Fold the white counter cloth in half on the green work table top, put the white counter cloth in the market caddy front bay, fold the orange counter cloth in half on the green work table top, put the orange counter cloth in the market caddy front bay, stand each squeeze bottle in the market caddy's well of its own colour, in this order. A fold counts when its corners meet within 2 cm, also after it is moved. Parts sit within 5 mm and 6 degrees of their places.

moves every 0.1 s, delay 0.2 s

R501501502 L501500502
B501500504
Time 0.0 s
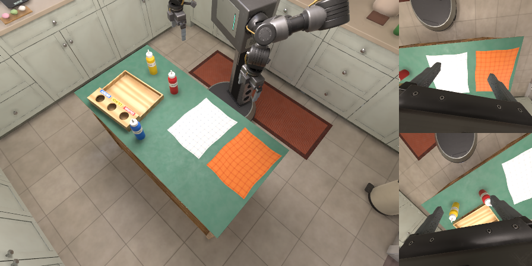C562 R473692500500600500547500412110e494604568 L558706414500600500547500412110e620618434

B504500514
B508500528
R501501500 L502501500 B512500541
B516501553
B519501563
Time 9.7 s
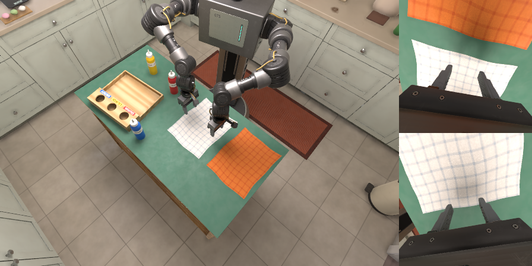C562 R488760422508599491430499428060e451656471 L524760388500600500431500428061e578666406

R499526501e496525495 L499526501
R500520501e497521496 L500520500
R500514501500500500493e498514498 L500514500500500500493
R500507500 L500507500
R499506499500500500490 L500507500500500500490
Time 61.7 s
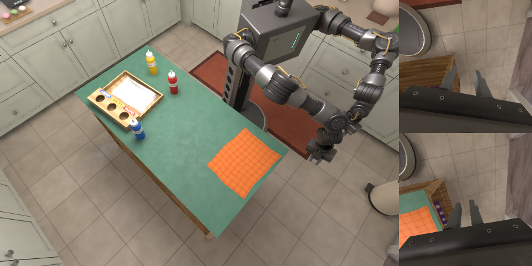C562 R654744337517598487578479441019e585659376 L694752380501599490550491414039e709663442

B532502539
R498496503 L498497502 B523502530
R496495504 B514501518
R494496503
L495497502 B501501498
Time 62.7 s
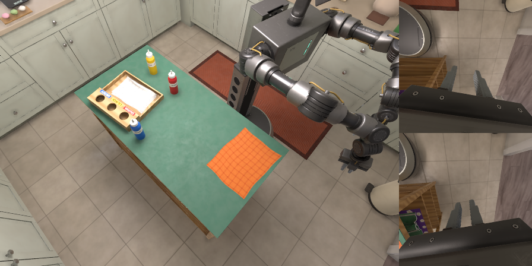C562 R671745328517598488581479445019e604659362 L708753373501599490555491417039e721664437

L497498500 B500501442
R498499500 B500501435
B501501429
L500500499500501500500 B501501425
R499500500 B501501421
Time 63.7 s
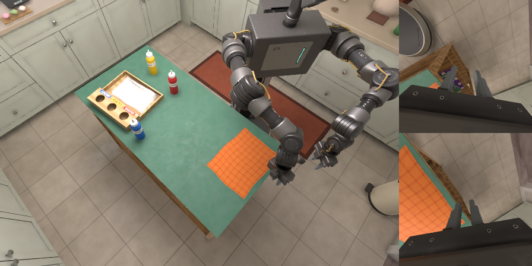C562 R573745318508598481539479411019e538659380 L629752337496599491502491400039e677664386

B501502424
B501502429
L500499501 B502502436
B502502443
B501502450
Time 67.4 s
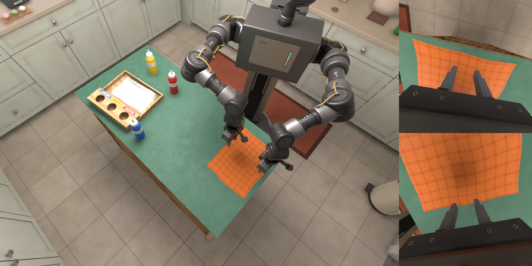C562 R543760370509599492430500429038e495671415 L578760335500600500430500429039e628667365

R500526501 L499525500
R500519501 L500520501
R501513500499500500497 L501514501499500500496
R500508500 L500507500
R500506500500500500490 L500507500500500500490
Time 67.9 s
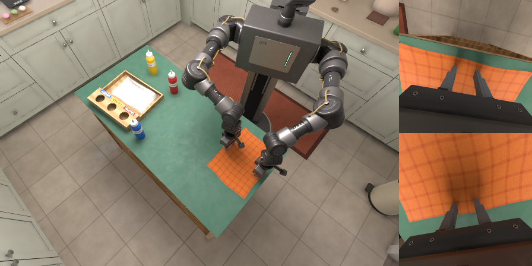C562 R543771370509599491430500429038e496680414 L578772335500600500430500429039e626675364

L499506499
R499505498501500500492 L499505498501500500490
hold
R499504499500500500490 L499504499500500500490
L500505499
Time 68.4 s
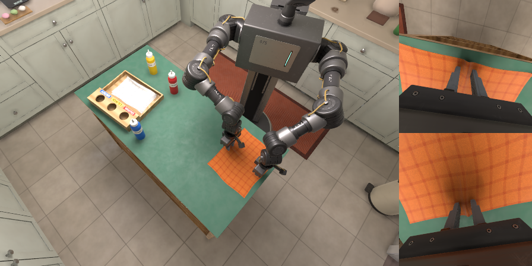C562 R543772370509599492430500429023e496680414 L578772335500600500430500429022e626676364

R500505500500500500492 L500505499501500500493
hold
R499504499 L500504499
R499503499 L500503499
R499502499 L500502499
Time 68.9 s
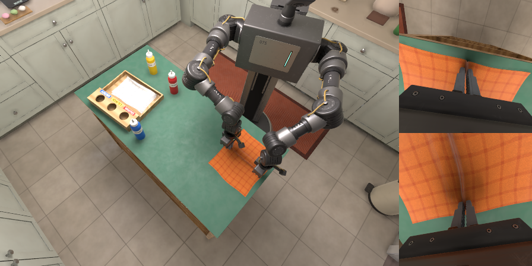C562 R543772370509599491430500429006e496680414 L578772335500600500430500429006e625676365

R499499500 L500500500500500500495
R499497500 L500497500e502493500
R500497500500500500495
hold
hold
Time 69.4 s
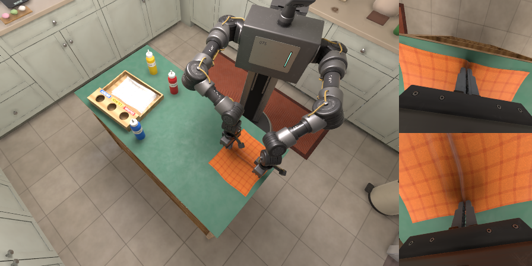C562 R543771370509599492430500429004e495679414 L578771335500600500430500429002e626674365

hold
R500500499
hold
hold
hold
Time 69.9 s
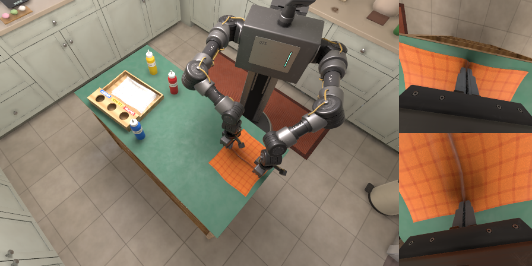C562 R543771370509599491430500429002e496679414 L578771335500600500430500429002e626674365

hold
R499490499 L500489499499500501500
R498478498499500501500 L499477498499500502500
R497464497497500503500e501470503 L498465497498500503500
R496457497497500504500 L497457498497500503500
R494451495497500504500 L496450496496500504500
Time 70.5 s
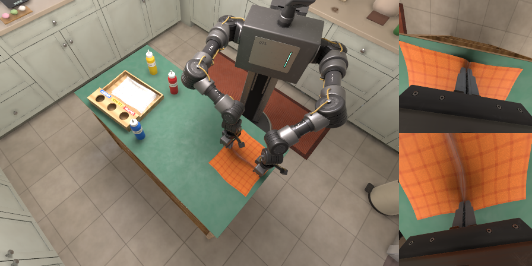C562 R542762369507599489430497429002e495673415 L577763334498600499430497429002e628668364

R493450494496500504500 L495450495496500504500
R492452492495500505500e506458510 L492453493495500505500
R491457491494500506500e510458510 L491457491494500506500
R492466492494500506500 L493466492494500506500
R496477495495500505500 L495477494495500505500
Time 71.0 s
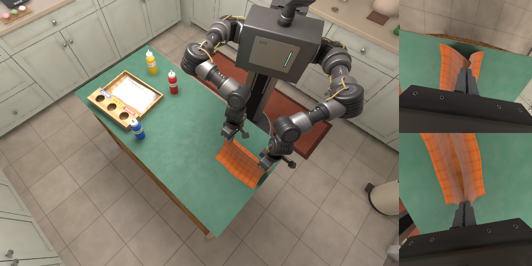C562 R539740366500598482430487429002e498652420 L574740331491599491430487430002e635653367

R501495500 L500495500
R506512506499500502500 L506511506499500501500e513501496
R512524512 L512524512e517507493
R516529516 L517529516e520511492
R520531520501499499500 L520532520e520514492
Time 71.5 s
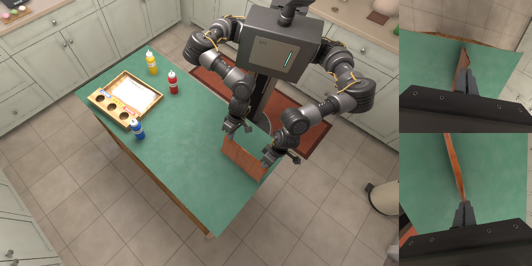C562 R539735366494597476431479430002e500650419 L575736331485598485431479431002e641651366

R521531522501500498500 L521532522501500499500
R521531522502500498500 L521531522502500498500
R521532522503500498500 L521531522503500497500
R521530522503500497500 L521530521503500497500
R521529521503500496500 L522529521504500497500
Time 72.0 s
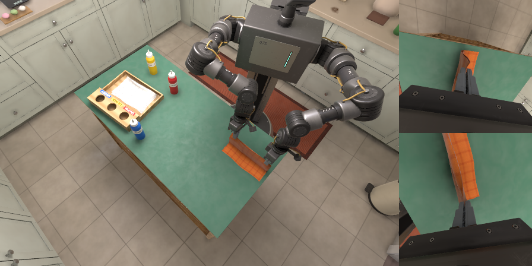C562 R549752376496598479431482430002e503660414 L585752342487598486431481430002e650659362

R521527521503500496500 L521527521504500497500
R520526521504500496500 L520526521504500496500
R520521521503500497500 L520521520503500496500
R518516519503500498500 L518516519502500497500e505505499
R516510517 L516510517502500498500
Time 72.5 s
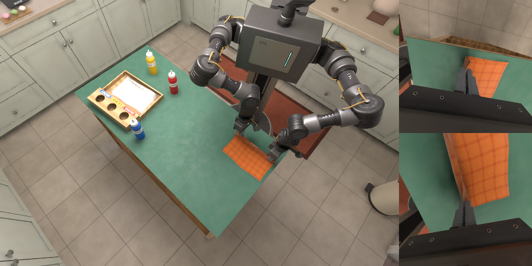C562 R560766387502599485430490429002e506672411 L596767353493599493430490429002e655667360

R513506513501500499515 L513506513501500499515
R508501508 L508502508
R503499504500500499528 L504499504501500500532
R501497501 L501497501
R501496501 L501495501
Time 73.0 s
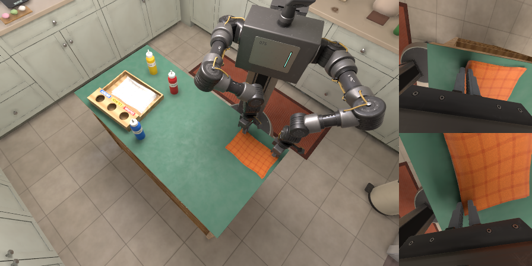C562 R567770394504599486430493429031e510675409 L603770359495600495430493429027e658668360

R501489501 L501489501
R501481501501500501500 L501481501499500500500
R500474501502500504500e511473501 L501474501498500501500
R500472503503500507500e520469500 L501471501498500502500
R501475502503501509500e525466501 L502474500498500502500
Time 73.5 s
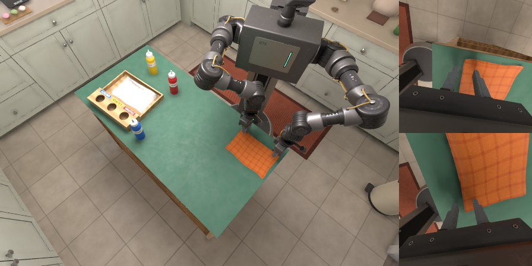C562 R567764394503599487430493429034e511668410 L603765360494600495430492429034e660663361

R501482502503501508500e525471502 L503482500498500502500
R500490500e516482502 L501490500
Re506493501
hold
hold
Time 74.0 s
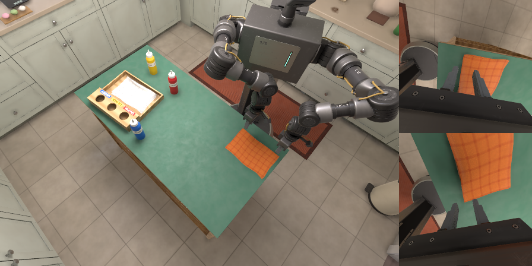C562 R568754395492599491430488429034e520656410 L604755360491599491430488429034e664657362

R499510500503499498500 L499510500503499497500
R498520499506499496500 L499520500505499495500
R497528498506499495500 L498527499505499495500
R497528497504500496500 L497528498504499496500
R499526499 L499526500
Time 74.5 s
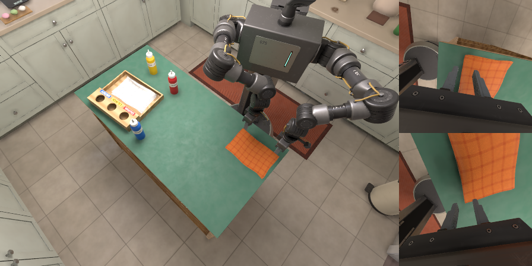C562 R567761395496600497431496428034e517663409 L603761360497600497431495428034e658662361

R500521501 L501521501
R501516502 L501516501
R500512501499500501495 L500512500499500501494
R498507498 L498507499
R497504497499500500488 L498504498499500501487
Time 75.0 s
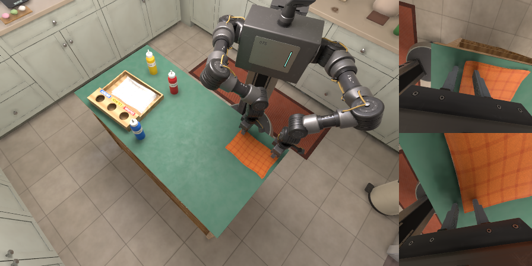C562 R566772395497600499431497428033e517671408 L603772360498600498431497428034e656670359

R497504497 L498504497e498500500
R498504498500500500490 L498504497500500500492e498499500
R496504496499500501500 L496504496500500501500
R497504496499499501494 L497504496500500501494
R496504495 L496504495499500501500
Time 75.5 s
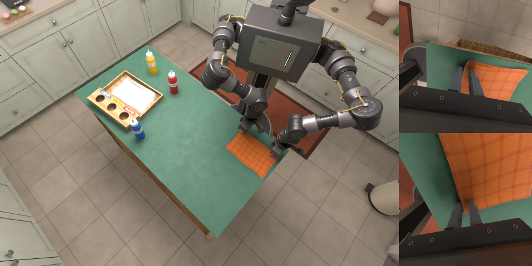C562 R565772393496600497431495428012e517671408 L601772358497600496431495428013e655669359

R495504494500500501500 L495504494499500501500
R494504494 L495504494
R494503494 L495503494
R495500495 L496500495
R496497496 L497498496
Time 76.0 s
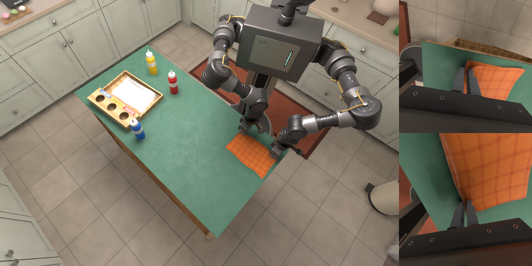C562 R564772392495600496431493427008e517671408 L600772357495600495431493428008e654670359

L499497498
R499498500499500500495 L500498500500500500495
hold
hold
hold
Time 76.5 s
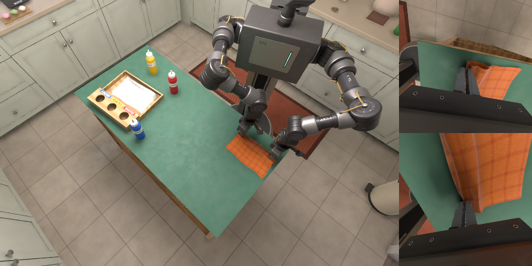C562 R563771391495600495431493428004e516670408 L599771356495600495431493428002e654669359

hold
hold
hold
hold
hold
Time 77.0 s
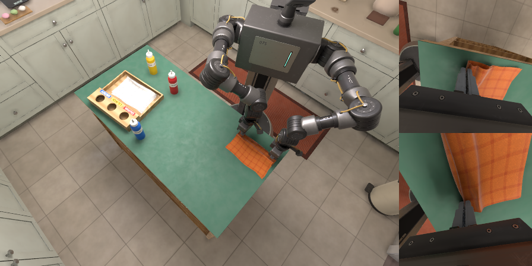C562 R563771391495600495431493428002e516670408 L599771356495600495431493428002e654669359

R499489498497500503500 L498489498497500503500
R497477496494500506500 L496476496494500506500
R495467495492500508500 L496466495491500508500
R495461495491500509500 L495461494491500509500e519475506
R494458493492500508500e517458510 L493459493492500508500
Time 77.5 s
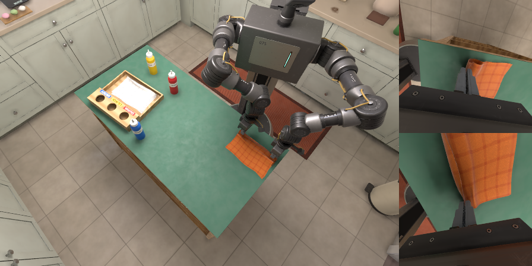C562 R561761389486598486432481429002e519663409 L598761354487598486432481429002e659664360

R492457492493500507500e517452514 L492457493493500507500
R492457492495500505500e510457516 L492457493495500505500
R493457493496500503500e503464517 L492457492496500503500
R492458493497500503500e502465519 L492458492497500503500
R491458491497500503500e506461522 L492458492497500503500
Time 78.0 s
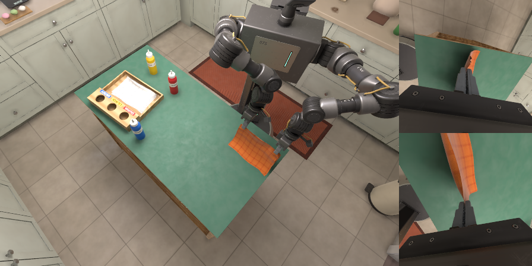C562 R558740386477595477435467431002e525641416 L594740351478595477435468432002e666650365

R487463485496497503500e501468520 L490463491496497503500
R482470479495493503500e491479516 L487470490495493503500
R474480472496491503500 L480479486495491503500
R468485466496491502500 L474485481496491502500
R465488465496491501500e471505504 L472489478496491501500
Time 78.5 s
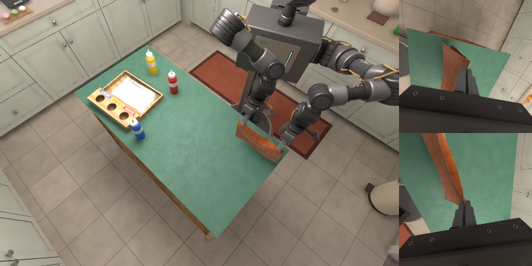C562 R550723377475591468443459429002e522628425 L588723346475591468442459429002e663640369

R465489466496491501500 L472489478496491501500
R466489467496492502500 L473488480496491502500
R469488468496492502500 L476488482496491502500
R476490473496491502500 L483491488496492502500
R484494480496491502500 L489494493496493502500
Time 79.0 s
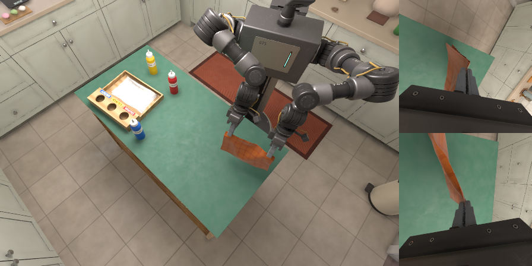C562 R532717359478589459455453424002e509630427 L574717335479588459455453424002e647639370

R492497490 L495497497498495501500
R498498497
hold
hold
R500500500
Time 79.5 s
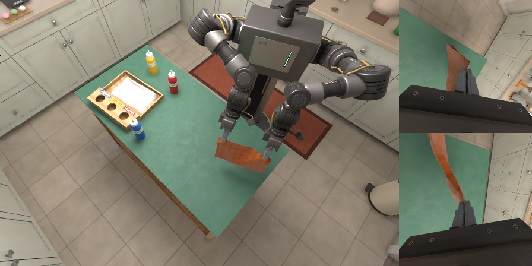C562 R528715353480587454462450422002e505631428 L571715333480587454462450422002e643639371

hold
hold
hold
hold
hold
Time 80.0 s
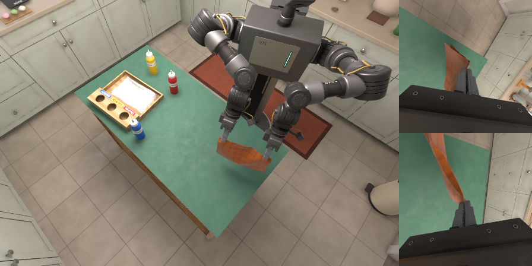C562 R528715353480587454462450422002e506631428 L571715333480587454462450422002e643639371

hold
hold
hold
hold
hold
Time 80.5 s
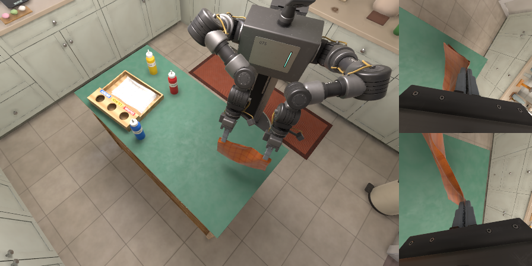C562 R528715353480587454462450422002e506631428 L571715333480587454462450422002e643639371

hold
hold
hold
hold
hold
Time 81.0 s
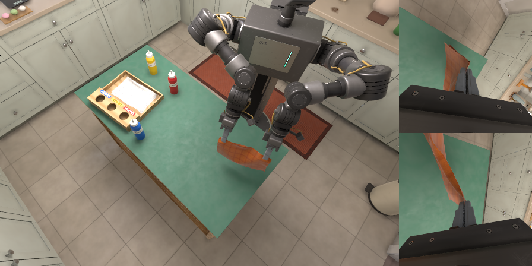C562 R528715353480587454462450422002e506631428 L571715333480587454462450422002e643639371

B500500502
B500500509
B500500518
B500500528
R503500499 L503500500500500501500 B500500536
